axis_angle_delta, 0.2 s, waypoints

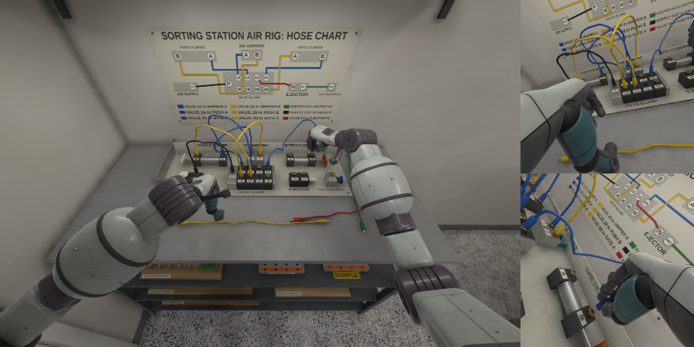R 852 -243 100, 47 -1 -88, 71 60 37, 0, tips 18 49 152, 36 69 156, 8 61 152. L 528 133 115, 11 -24 -96, -97 -26 -5, 35, tips 23 -20 140, 23 -96 142, 9 -54 93. Base. Head 0 45. Camera 119 0 665, 71 0 -71, 0 -100 0

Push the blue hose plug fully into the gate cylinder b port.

right position: -0.2 0.0 0.0; thumb: 0.6 2.1 -0.8; index: -0.5 -1.5 -0.6; middle: 0.0 -0.7 -0.4
left position: -0.1 0.0 0.0; gripper: 3.5; thumb: 0.0 0.1 0.0; index: 0.0 0.0 0.0; middle: 0.0 -0.1 0.0
